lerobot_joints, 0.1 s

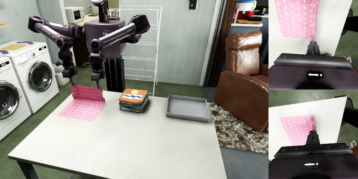R joints 116 36 -118 116 -67 16 81, 423 -121 941, -2 6 -100, -100 5 2, 2. L joints 118 25 -120 110 -62 20 81, 432 70 942, -3 -6 -100, -100 5 3, 2. Torso joints 705. Base. Camera 1370 522 1513, -84 -19 -51, -21 98 -1
{"right_j1.pos": 116.5, "right_j2.pos": 35.9, "right_j3.pos": -117.6, "right_j4.pos": 115.5, "right_j5.pos": -67.2, "right_j6.pos": 16.1, "right_j7.pos": 80.8, "right_grip.pos": 2, "left_j1.pos": 118.4, "left_j2.pos": 24.6, "left_j3.pos": -119.8, "left_j4.pos": 110.0, "left_j5.pos": -61.8, "left_j6.pos": 20.5, "left_j7.pos": 80.8, "left_grip.pos": 2, "t1.pos": 704.6, "forward.pos": 0.0, "left.pos": 0.0, "turn_left.pos": 0.0}

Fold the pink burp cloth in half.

{"right_j1.pos": 115.7, "right_j2.pos": 33.5, "right_j3.pos": -118.6, "right_j4.pos": 108.8, "right_j5.pos": -67.0, "right_j6.pos": 17.8, "right_j7.pos": 76.6, "right_grip.pos": 3, "left_j1.pos": 118.2, "left_j2.pos": 21.9, "left_j3.pos": -121.7, "left_j4.pos": 103.5, "left_j5.pos": -60.9, "left_j6.pos": 22.8, "left_j7.pos": 77.2, "left_grip.pos": 3, "t1.pos": 704.2, "forward.pos": 0.0, "left.pos": 0.1, "turn_left.pos": 0.0}
